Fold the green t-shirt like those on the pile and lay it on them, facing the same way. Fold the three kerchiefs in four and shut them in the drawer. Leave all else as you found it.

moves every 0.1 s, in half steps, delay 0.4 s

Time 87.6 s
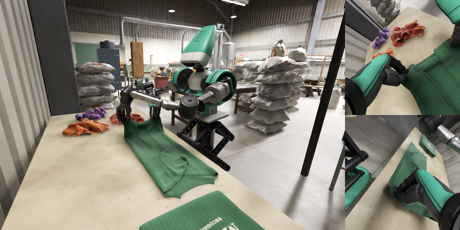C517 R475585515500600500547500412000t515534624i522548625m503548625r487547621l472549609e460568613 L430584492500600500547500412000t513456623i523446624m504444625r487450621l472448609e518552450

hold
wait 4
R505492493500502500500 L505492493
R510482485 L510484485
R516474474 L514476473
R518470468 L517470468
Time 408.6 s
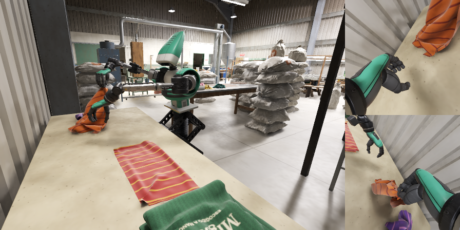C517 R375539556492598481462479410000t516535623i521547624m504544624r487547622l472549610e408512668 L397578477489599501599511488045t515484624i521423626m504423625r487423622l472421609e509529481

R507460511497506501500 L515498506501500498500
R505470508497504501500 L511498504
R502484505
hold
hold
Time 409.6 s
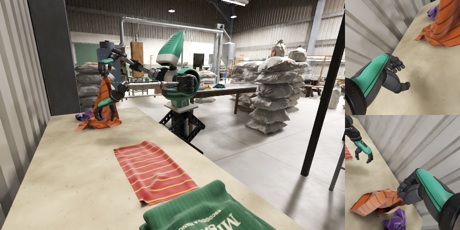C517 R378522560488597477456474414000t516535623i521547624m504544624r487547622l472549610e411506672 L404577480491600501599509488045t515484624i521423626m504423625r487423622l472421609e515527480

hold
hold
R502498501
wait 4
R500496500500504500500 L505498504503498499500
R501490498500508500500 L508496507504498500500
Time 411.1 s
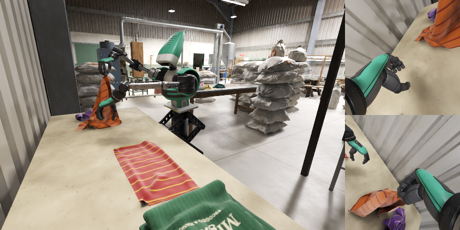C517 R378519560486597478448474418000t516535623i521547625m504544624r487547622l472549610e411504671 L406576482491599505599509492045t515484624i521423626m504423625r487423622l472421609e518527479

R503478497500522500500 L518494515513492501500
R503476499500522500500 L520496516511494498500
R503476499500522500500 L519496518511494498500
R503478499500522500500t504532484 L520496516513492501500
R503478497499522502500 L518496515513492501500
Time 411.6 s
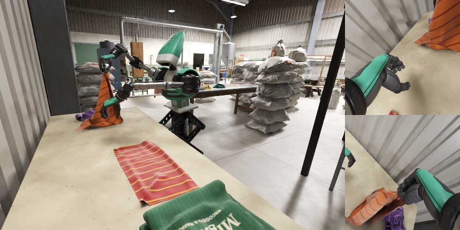C517 R379514559482597481433474430000t516535623i521547625m504544624r487547622l472549610e414497668 L411575487490598516599510500045t515484624i521423626m504423625r487423622l472421609e524528479

R503478497499522502500 L518494515513494501500
R503476497500522500500 L519494518513494501500
R503476497500522500500 L519494518513492501500
R501478496500522500500 L517494517513492501500
R503478499502522501500 L518496515513494501500
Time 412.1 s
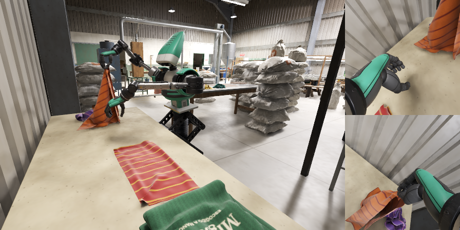C517 R379508559478596485420473446000t516535623i521547625m504544624r487547622l472549610e416492662 L416574492489596527599510507045t515484624i521423626m504423625r487423622l472421609e530528479

R503480499500520500500e516476476 L518496515511494500500e518494503
R503482497500518500500 L517496513509494499500
R503484499500514500500 L513496511509496499500
R500488500500510500500 L508498507
L502498505503498499500
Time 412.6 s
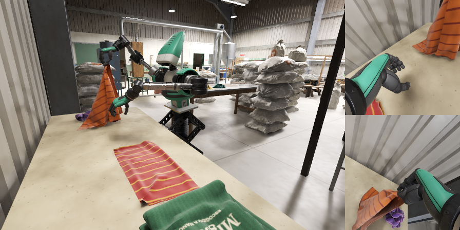C517 R380503558476597490412474461000t516536623i521547625m504544624r487547622l472549610e418487657 L420573496486592536599509514045t515484624i521423626m504423625r487423622l472421609e535529479

R500498500 L501500503
hold
hold
hold
hold
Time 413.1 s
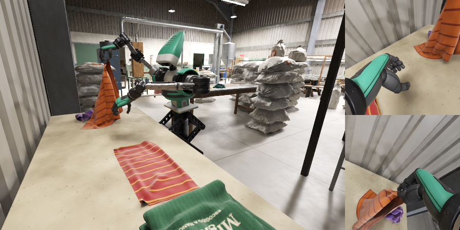C517 R380500558475597492408474470000t516536623i521547625m504544624r487547622l472549610e420484652 L422572498486590540598507518045t515484624i521423626m504423625r487423622l472421609e538528479

hold
hold
hold
hold
hold
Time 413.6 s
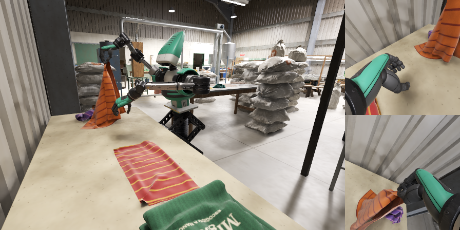C517 R380500558475597491408474470000t516536623i521547625m504544624r487547622l472549610e420484652 L422572498486591540598507518045t515484624i521423626m504423625r487423622l472421609e538528479

hold
hold
hold
hold
hold
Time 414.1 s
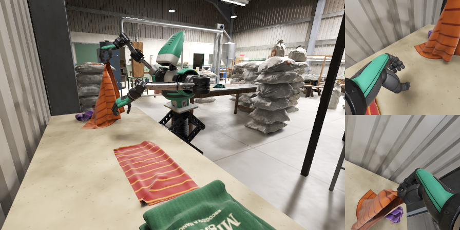C517 R380500558475597491408474470000t516536623i521547625m504544624r487547622l472549610e420484652 L422572498486591540598507518045t515484624i521423626m504423625r487423622l472421609e538528479

hold
hold
hold
hold
hold
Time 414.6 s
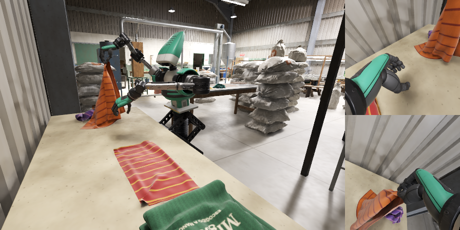C517 R380500558475597491408474470000t516536623i521547625m504544624r487547622l472549610e420484652 L422572498486591540598507518045t515484624i521423626m504423625r487423622l472421609e538528479

hold
hold
hold
hold
hold
hold
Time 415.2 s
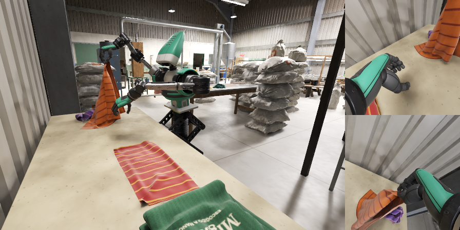C517 R380500558475597491408474470000t516536623i521547625m504544624r487547622l472549610e420484652 L422572498486591540598507518045t515484624i521423626m504423625r487423622l472421609e538528479

hold
hold
hold
R502492501500496500500 L499496504502500501500
R501482503499490502500 L500496506504498501500
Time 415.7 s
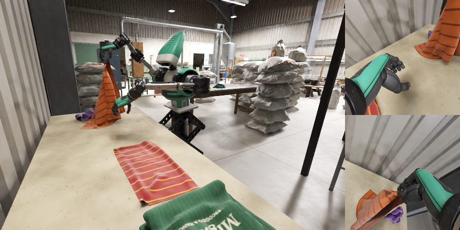C517 R380500558475597491408474470000t516536623i521547625m504544624r487547622l472549610e420484652 L422572498486591540598507518045t515484624i521423626m504423625r487423622l472421609e538528479

R501476503499486502500 L498494510506496502500
R503472503499482502500 L498492512508494501500
R505466504497478503500 L497492514508494501500
R504464506497474503500 L497492514508494501500
R505464504499474504500 L497492514510494502500
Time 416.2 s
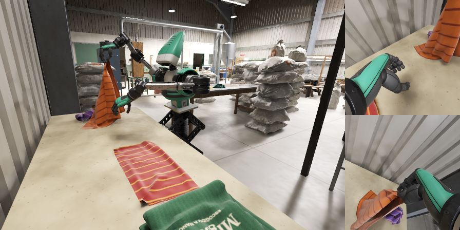C517 R380497558475596490410473465000t516536623i521547625m504544624r487547622l472549610e420484654 L422571499485590542598508519045t515484624i521423626m504423625r487423622l472421609e538528479

R503466503499474504500 L497492514510494502500
R503468503497474503500e498504516 L497492514510494502500
R503470503497474503500 L497492514510494502500
R502472505497476503500 L497494514508494501500
R502478505497476503500 L499496513509492499500
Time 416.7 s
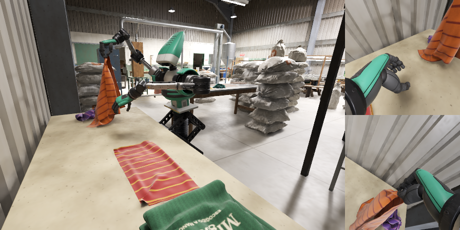C517 R381488559475595483421470447000t516536623i521547625m504544624r487547622l472549610e419486658 L421569503481586548597507525045t515484624i521423626m504423625r487423622l472421609e538529479

R503482503499474504500 L498496512511492500500
R501486503499474504500 L498496510510494502500
R501490503497474501500 L500496511507496503500
R503490503500474500500 L500494511506496502500
R501492503500474500500 L498496512504496500500
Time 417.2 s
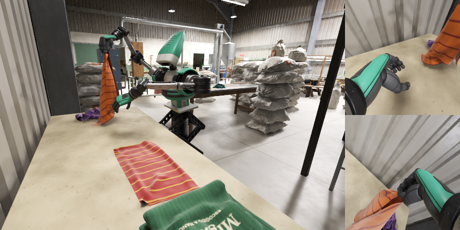C517 R382481559478594475436466431000t516536623i521547625m504544624r487547622l472549610e418488661 L420567507478581554595505532045t515484624i521423626m504423625r487423622l472421609e539528479

R502492501500474500500 L498496510504498501500
R499494502500474500500 L500498511506498502500
R501492503500474500500 L500498511506496502500
R501494503500474500500e495506492 L500496511504496500500
R504494501500474500500 L498496510504498500500
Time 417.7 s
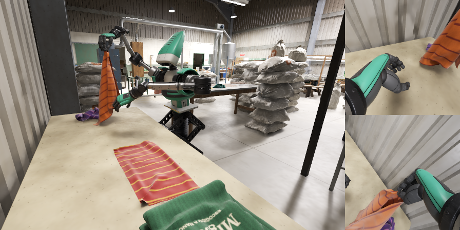C517 R382479560483594470456465417000t516536623i521547625m504544624r487547622l472549610e415492661 L420566510474577558593504536045t515484624i521423626m504423625r487423622l472421609e539529479

R502494501500474500500 L498496510506498502500
R501494503500474500500 L500498511506496502500
R499496502501476498500 L501498509504496501500
R502496501501476498500 L501498509504498501500
R502496501500474500500 L501498509506498502500
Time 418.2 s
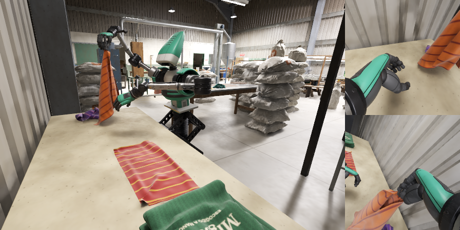C517 R383477560490594467475465410000t515536623i521547625m504544624r487547622l472549610e414494659 L419566512472574561592503539045t515484624i521423626m504423625r487423622l472421609e539529479

R501496503500474500500 L501498509506496502500
R499496502500474500500 L501498509504496500500
R500496500500474500500 L501498509504496500500
R502496501500474500500 L502498507506496502500
R502496501500474500500 L502498507506498502500
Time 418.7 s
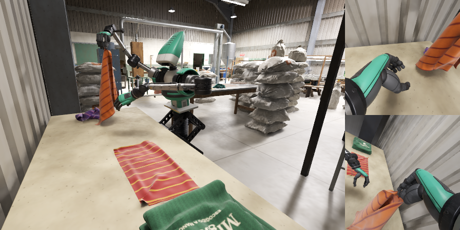C517 R383476560500594465500465406000t515536623i521547625m504544624r487547622l472549610e412495652 L419565515469571564591502542045t515484624i521423626m504423625r487423622l472421609e540529480

R502498501500474500500 L502498507504498501500
R500498500502474501500 L502498507504496501500
R500498500502476501500 L502500507504496501500
R503498499500480500500 L502500505504498500500
R502498501500484500500 L503500503504498500500
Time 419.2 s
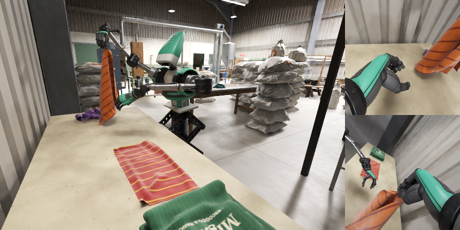C517 R384475560507594466520465408000t515536623i521547625m504544624r487547622l472549610e412495644 L419565517467568566590501544045t515484624i521423626m504423625r487423622l472421609e541529480

R501500503500488500500e540474445 L501498503
R504502501
Re509494488
R499500502502500501500
L501500503
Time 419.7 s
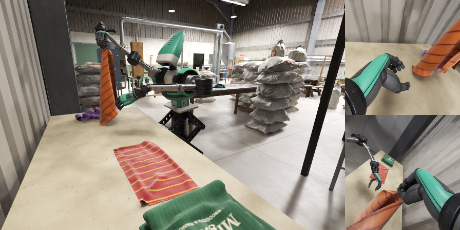C517 R384475560515594468540465415000t515536623i521547625m504545624r487547622l472549610e421488626 L420564519464565567588500547045t515484624i521423626m504423625r487423622l472421609e542530480

R502498501
hold
hold
hold
hold
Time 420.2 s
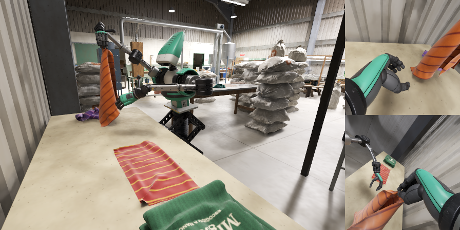C517 R384475561515594469541466415000t515536623i521547625m504545624r487547622l472549610e422487625 L420564519464565567588500547045t515484624i521423626m504423625r487423622l472421609e542530480

hold
hold
hold
hold
L503492510501498503500t500498500i500502500m500501500r500501500l500502500
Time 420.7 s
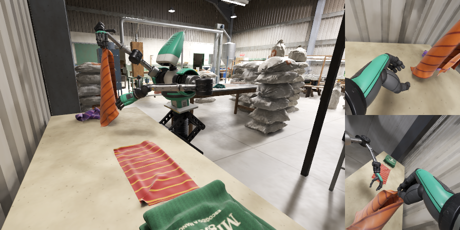C517 R384475561515594469541466415000t515536623i521547625m504545624r487547622l472549610e422487625 L420564519464565567588500547045t515484624i521423626m504423625r487423622l472421609e542530480

L507486522501496503500t500496500r500503500
L509482531502494501500t500490499i500505499m500503499
L509480538502492501500t500498500i500502500m500501500
L509482544502490501500t500501500i500499500m500501500
L508482548502490501500i500498500
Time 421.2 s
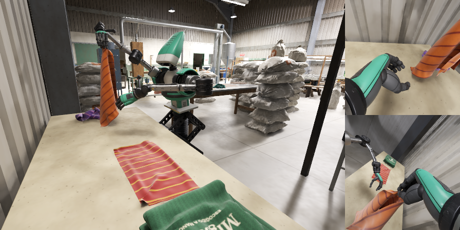C517 R384475561515594469541466415000t515536623i521547625m504545624r487547622l472549610e422487625 L420564520463564567588500548044t515483624i521424626m504423625r487423622l472422609e542530480

L505484549502490501500i500499500e486490497
L501488548502488501500e480490497
L497492546503488503500e472492496
L494496543503490503500
L489496541504490501500
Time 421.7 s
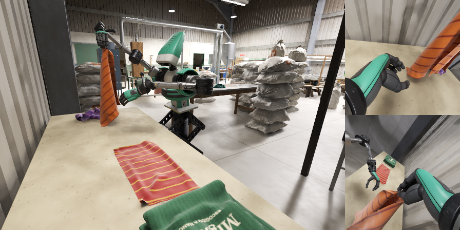C517 R384475561515594469541466415000t515536623i521547625m504545624r487547622l472549610e422487625 L422559532457563565583500555039t515480624i521425625m504425625r487425622l472423609e541529480

L485498539502488501500
L481502538502488501500
L479506539503490503500
L477512538503490503500
L476516536501490503500
